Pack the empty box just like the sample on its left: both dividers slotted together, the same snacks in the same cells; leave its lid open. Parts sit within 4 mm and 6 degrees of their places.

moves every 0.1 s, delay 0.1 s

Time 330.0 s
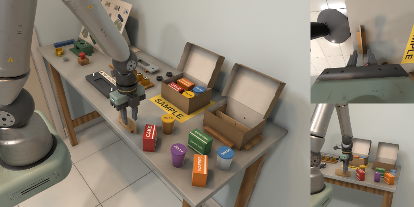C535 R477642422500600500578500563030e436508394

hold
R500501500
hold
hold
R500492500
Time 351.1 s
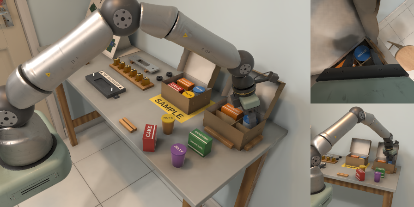C535 R580636417534594502506500400056e479543405

R496489500
R490478499500498500500
R482468499500493501500
R473468498499482503500
R464480496498467504500
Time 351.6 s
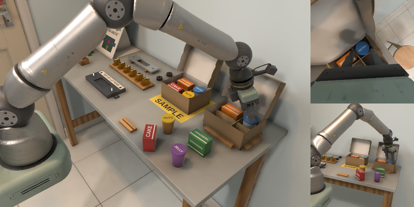C535 R574625417533594505515500401050e472533401

R459492495498457505500
R458499495498454505500
R459502495497453505536
R458502494495452504500
R458502493495452503500
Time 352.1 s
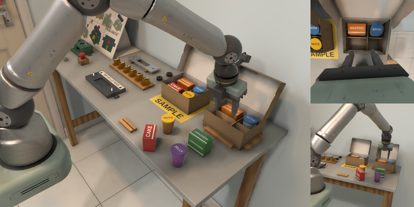C535 R552622414514597519582499443080e464524385

R459502493495453503500
R461502491495453502500
R460502491494453500500
R461501491494453499500
R461501492495453498500
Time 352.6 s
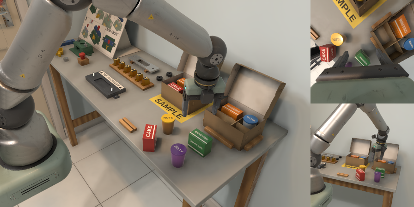C535 R530623410497599512596499529086e456518379

R462502491496454498500
R462501491496454497500
R462501492497453496500
R461501492498453495500
R461505492498464496500
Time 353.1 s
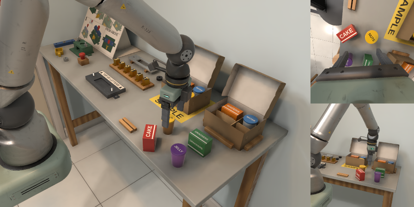C535 R509624405497600501537500593086e441510377

R462512492499482498500
R472517494500494500500
R487518498
R497515500
R500509500
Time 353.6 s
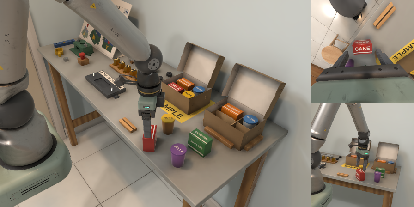C535 R495630402500600500512500599086e436508377

hold
R501501500
hold
hold
hold
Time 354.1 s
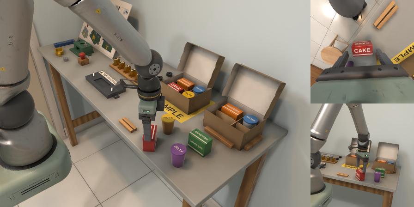C535 R495633402500600500512500599086e438508377

R500506500
R500512500
R499512500
R499509500500500500478
hold
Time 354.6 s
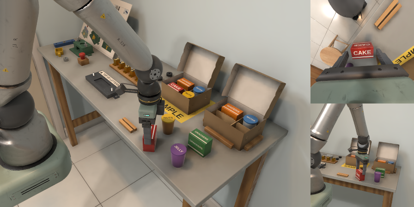C535 R494637402500600500512500599075e441510376

hold
R500499500500500500495
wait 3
R500500500500500500507
hold
hold
R500492500
R500481500
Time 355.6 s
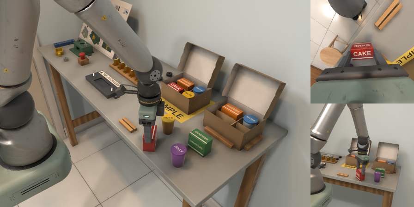C535 R494637402500600500512500599066e440510376

R501467500500501500500
R504457501500505500500
R515459505500519500500
R527468510500534500500
R536481512500543500500
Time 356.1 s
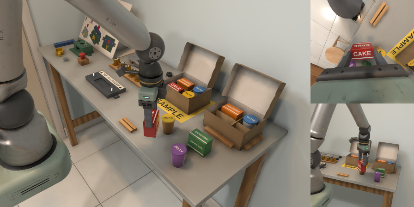C535 R499618404500600500532500595066e431506380

R538491512500547500500
R539496512500549500500
R538496513500549500500
R538496513500548500500
R539497512500549499500e529515509
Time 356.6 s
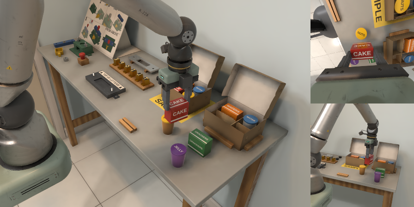C535 R520613411499600500594500533066e447512383

R539496512499549499500
R538496512500549500500
R538496513500548500500
R540496513500547500500
R542497514500537499500
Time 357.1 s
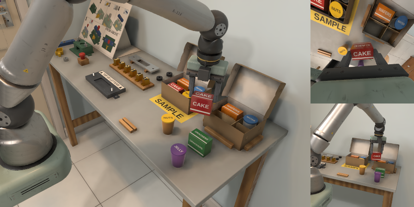C535 R541611417499600500584501445066e463523391

R541500514500524499500
R529507509500512499500
R514514505
R505511501
R501507500500500500500
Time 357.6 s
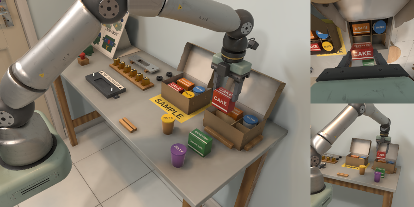C535 R556614422500600500562500422066e472533396

hold
hold
R500500500
hold
R500501500
R500506500
